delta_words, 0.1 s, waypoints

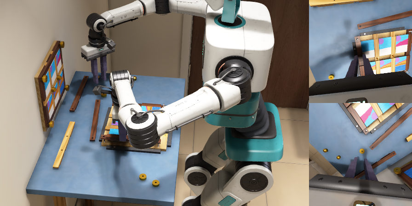R -210 1134 1659, 0 100 0, -79 0 -61, 27. L -95 1150 1324, 1 100 9, 10 -9 99, 19. Base. Camera 1207, 1 60 80, 100 -1 0

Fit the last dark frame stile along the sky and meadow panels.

R right 0 tipaway 0 L right 0 close 10 B500500500
